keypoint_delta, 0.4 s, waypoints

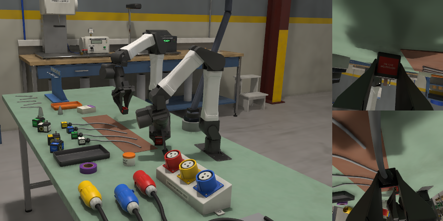R -196 445 1707, 29 87 -41, 83 -1 56, 27. L -18 508 1443, -7 61 79, -100 -1 -8, 36. Camera 1381, 1 25 97, 100 -2 0

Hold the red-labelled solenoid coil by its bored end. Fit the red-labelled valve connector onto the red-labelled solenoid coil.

R622515392451487483444496450 L500500500510500501490500499
